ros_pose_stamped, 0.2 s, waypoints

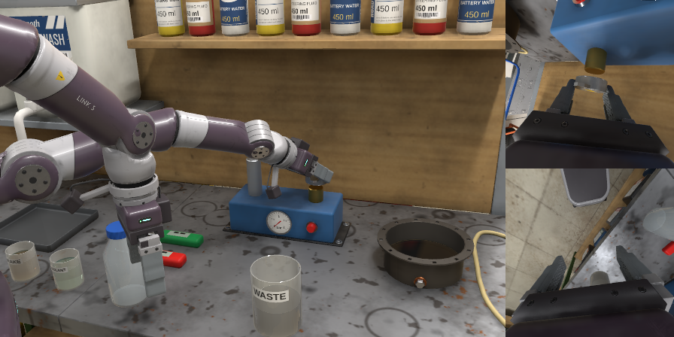R 350 -26 191, 0 0 -100, 0 100 0, 94. L 820 243 156, 78 23 -58, -28 96 -1, 53. Camera 234 -719 619, 37 85 -37, 91 -42 -5
right_pose: {position: {x: 0.3496, y: -0.0260, z: 0.1909}, orientation: {x: 0.000, y: -1.000, z: 0.001, w: 0.001}}
right_gripper: {position: 0.0940}
left_pose: {position: {x: 0.8203, y: 0.2433, z: 0.1563}, orientation: {x: -0.128, y: 0.879, z: 0.062, w: 0.454}}
left_gripper: {position: 0.0529}

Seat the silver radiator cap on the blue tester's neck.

right_pose: {position: {x: 0.3495, y: -0.0258, z: 0.1909}, orientation: {x: 0.000, y: -1.000, z: 0.000, w: 0.000}}
left_pose: {position: {x: 0.8185, y: 0.2433, z: 0.1528}, orientation: {x: -0.127, y: 0.875, z: 0.063, w: 0.462}}
left_gripper: {position: 0.0398}
